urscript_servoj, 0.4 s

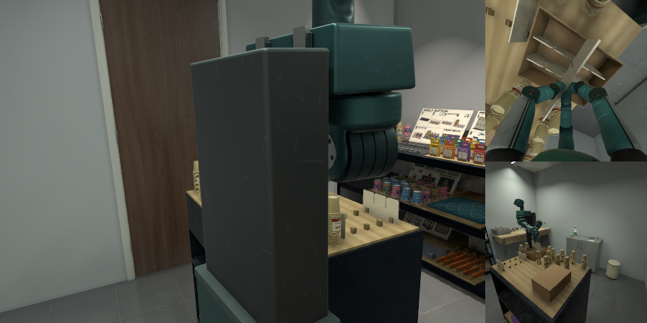R joints -77 67 56 -46 -109 -119, 294 544 215, 6 0 -100, -99 9 -6, 0, tips 0 -11 153, 6 4 152, -6 4 152. Torso joints 609. Base. Camera -353 -398 534, 47 85 -22, 87 -49 -5
servoj([-1.3393, 1.1781, 0.9803, -0.8013, -1.8967, -2.0837])
rq_move(255)
set_thumb([0.000, -0.011, 0.153])
set_index([0.006, 0.004, 0.152])
set_middle([-0.006, 0.004, 0.152])
set_torso([0.609])
set_base([0.000, 0.000, 0.0000])

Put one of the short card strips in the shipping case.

servoj([-1.3426, 1.1462, 1.0025, -0.7998, -1.8786, -2.0808])
set_thumb([0.000, 0.004, 0.145])
set_index([-0.009, -0.005, 0.141])
set_middle([0.010, -0.005, 0.142])
